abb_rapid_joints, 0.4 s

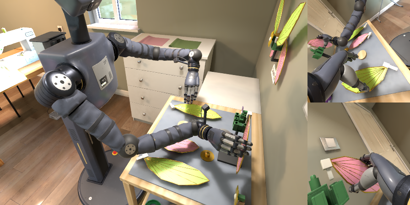R joints 41 1 -49 59 100 80 -26, 726 -131 992, 99 -15 -2, -11 -80 59, 86, tips 15 -6 124, 21 97 125, 4 95 125, -13 97 122, -27 92 108. L joints 45 53 -41 100 98 -82 -55, 481 224 923, 0 -2 -100, -1 100 -2, 96, tips 15 12 123, 21 -106 124, 4 -106 125, -12 -107 122, -28 -103 103. Torso joints 687. Base. Camera 539 -622 1500, -24 77 -60, 96 27 -4
T_ROB_R: MoveAbsJ [41.3,0.8,-48.6,58.6,99.6,80.4,-25.5], vmax, fine, tool0;
T_ROB_R: g_MoveTo 86.4;
T_ROB_R: Set_thumb [15.1,-5.8,123.9];
T_ROB_R: Set_index [21.1,96.8,125.3];
T_ROB_R: Set_middle [4.2,94.5,125.0];
T_ROB_R: Set_ring [-12.6,97.4,121.8];
T_ROB_R: Set_little [-27.5,91.7,108.0];
T_ROB_L: MoveAbsJ [45.5,53.0,-41.4,99.6,97.8,-81.6,-55.5], vmax, fine, tool0;
T_ROB_L: g_MoveTo 96.0;
T_ROB_L: Set_thumb [15.2,11.9,122.9];
T_ROB_L: Set_index [20.9,-105.6,124.2];
T_ROB_L: Set_middle [4.1,-106.1,125.3];
T_ROB_L: Set_ring [-12.4,-106.8,121.5];
T_ROB_L: Set_little [-28.0,-103.1,102.9];
Set_torso [687.2];
Set_base [0.0,0.0,0.0];

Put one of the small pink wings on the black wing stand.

T_ROB_R: MoveAbsJ [41.0,0.1,-48.8,56.3,98.9,80.6,-23.5], vmax, fine, tool0;
T_ROB_R: g_MoveTo 70.9;
T_ROB_R: Set_thumb [14.6,4.3,125.0];
T_ROB_R: Set_index [21.4,91.2,126.4];
T_ROB_R: Set_middle [4.2,93.4,125.1];
T_ROB_R: Set_ring [-12.3,95.2,122.1];
T_ROB_R: Set_little [-27.5,91.4,108.1];
T_ROB_L: g_MoveTo 95.5;
T_ROB_L: Set_thumb [15.5,11.9,123.0];
T_ROB_L: Set_index [21.0,-106.2,123.7];
T_ROB_L: Set_middle [4.2,-106.0,124.8];
T_ROB_L: Set_ring [-12.3,-106.4,121.7];
T_ROB_L: Set_little [-28.3,-104.3,101.9];
